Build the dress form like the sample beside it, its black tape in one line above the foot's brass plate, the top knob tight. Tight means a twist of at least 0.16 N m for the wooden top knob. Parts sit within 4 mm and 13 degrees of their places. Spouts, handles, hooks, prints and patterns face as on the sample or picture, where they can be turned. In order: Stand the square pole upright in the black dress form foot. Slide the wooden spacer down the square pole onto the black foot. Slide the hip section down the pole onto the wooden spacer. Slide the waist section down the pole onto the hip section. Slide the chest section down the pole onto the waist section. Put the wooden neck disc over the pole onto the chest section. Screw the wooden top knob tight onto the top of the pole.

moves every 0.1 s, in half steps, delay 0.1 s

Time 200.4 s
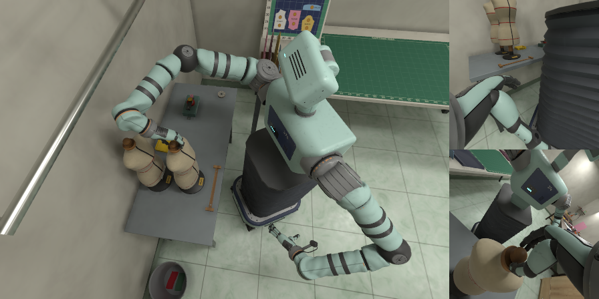C563 R446676347500600500599500487036t513515604i518563605m503564605e462629407 L562764281524574562593500464081t512524595i518398596m503398598e632695259

Rt500502500i500498500m500499500
Rt501511498i500494499m501497499
Rt502522494i500487496m501494498
Ri500486496m500492498
hold
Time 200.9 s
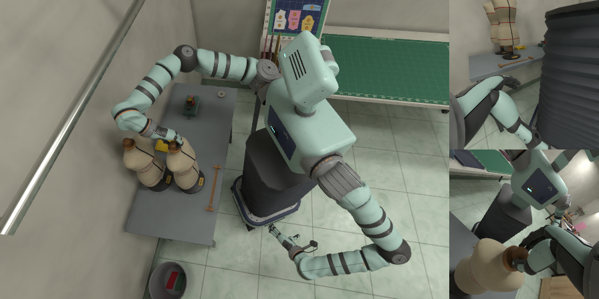C563 R446676348500600500599500487022t513524603i518558605m504559604e462629408 L562764281524574562593500464081t512524595i518398596m503398598e632695259

Ri499486496m500492498
Rt502518494
R503496502499502502500t502519494
R503496502499512502500
R500496503500524500500
R500496503500528500500t503521493i499487496
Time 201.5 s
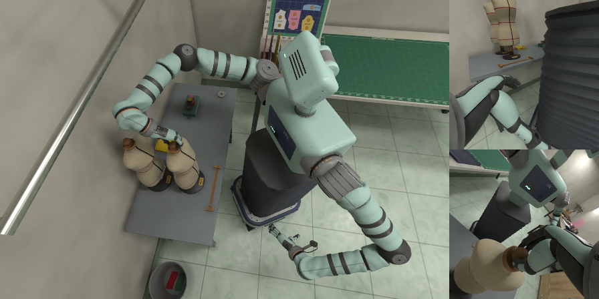C563 R446676348500600500598500481021t512523604i518556604m503558605e462629409 L562764281524574562593500464081t512524595i518398596m503398598e632695259

R502496504498530499500t505524491i499485495m501491497
R502498504498530499500t506527489i498484494m500489496
R500496503500530500500t508527489i498484494
R500496503500530500500m500488496
R502496501500528500500t512528489i499485495e506494526
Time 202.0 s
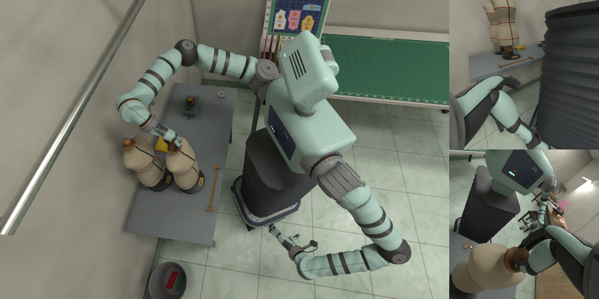C563 R446676348500600500589500454020t506524603i518554604m503559605e462630416 L562764282524574562593500464081t512524595i518398596m503398598e632695259

R502496501500518500500
Rt515528488
Rt515527489
R500496500499502502500t516526490i497487495
hold
Rt516524490i497488496m500489496
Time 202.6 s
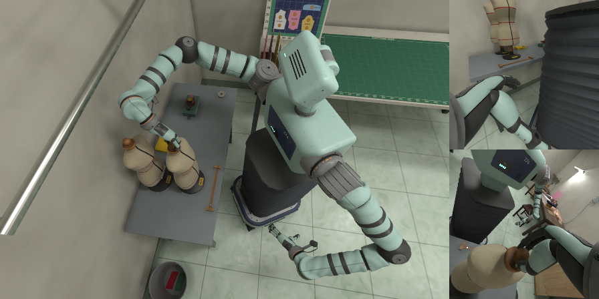C563 R446676348500600500584500446020t507524603i519554604m503559605e462630420 L562764281524574562593500464081t512524595i518398596m503398598e632695259

Rt511519494i498491497m500491497
R502498501500500500500t502506498i500497499m500497499
R502498501500496500500t492488503i501508502m500505501
R500498503500484500500t491485504i502508502m500507502
R500498503500470500500t491488502i501506501m500506501
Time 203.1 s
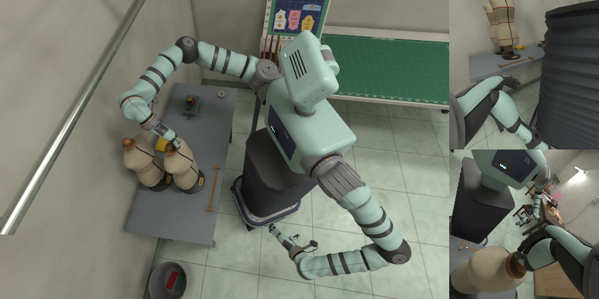C563 R446676348500600500585500447008t516533601i518550603m503556604e462630419 L562764282524574562593500464081t512524595i518398596m503398598e632695259

R500498500500450500500t493493501i501504501m500504501
R500498500500434500500t495490500i500507501m500506500
R503496500500444500500t499489500i500507501
R504496498500462500500t501491500i499505500m501501500
R504496501500480500500t503497500i499503500
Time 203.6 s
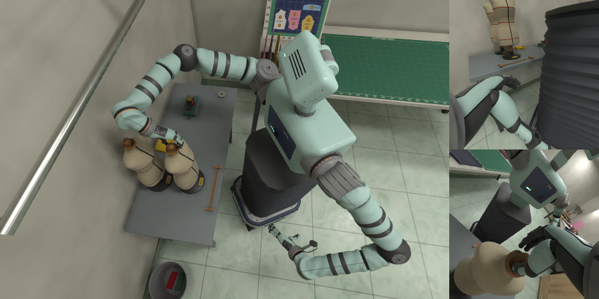C563 R446676348501600500599499488035t509515604i519561605m503565605e462629408 L562764281524574562593500464081t512524595i518398596m503398598e632695259

Rt503501501
Rt502503501m500499500
hold
hold
hold
